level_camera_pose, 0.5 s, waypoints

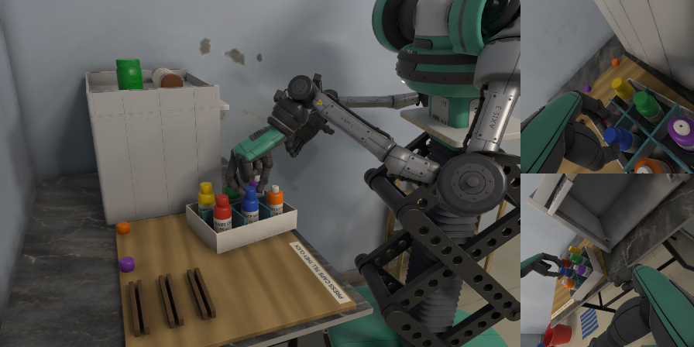R 141 312 1055, 12 20 -97, -93 37 -4, 96, tips 15 -12 123, 21 106 124, 4 106 125, -13 107 122, -28 104 102. L -18 329 755, 0 100 0, 97 0 24, 23, tips 14 -27 124, 24 -65 125, 6 -65 125, -10 -42 56, -22 -41 51. Base. Camera 1146, 0 37 93, 100 -1 0
R535578514512520403407537496096t500500500i500500500m500500500r500500500l500500500 L495582439500600500597500524023t500500500i500500500m500500500r500500500l500500500 B500500500

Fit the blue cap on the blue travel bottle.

L491579439500600500600500510029t500502500i500497500m500496500r500501506l500502505
